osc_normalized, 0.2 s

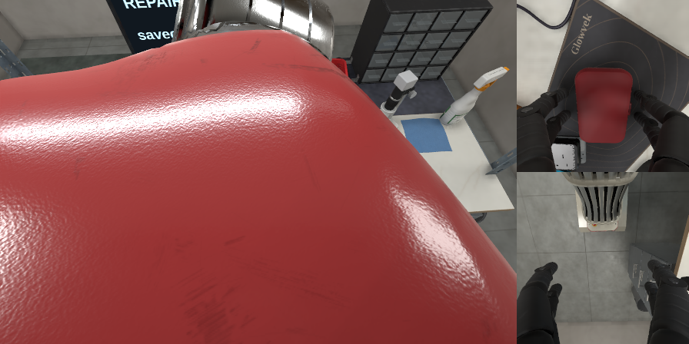R 326 2 204, 0 0 -100, 0 100 0, 126, tips 18 -74 147, 18 74 147, -18 74 147, -18 -74 147. L 213 534 16, 0 0 -100, 43 -90 0, 94, tips 18 52 146, 18 -58 146, -18 -58 146, -18 57 146. Camera 16 65 799, 3 47 -88, 100 -7 0

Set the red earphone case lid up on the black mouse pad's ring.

[0.000, 0.000, 0.000, 0.000, 0.000, 0.000, -1.00, 0.000, 0.000, 0.000, 0.000, 0.000, 0.000, 0.000, 0.000, 0.000, 0.000, 0.000, 0.000, 0.000, 0.000, 0.000, 0.000, 0.000, 0.000, -0.56, 0.000, 0.000, 0.000, 0.000, 0.000, 0.000, 0.000, 0.041, 0.009, 0.000, -0.025, 0.009]
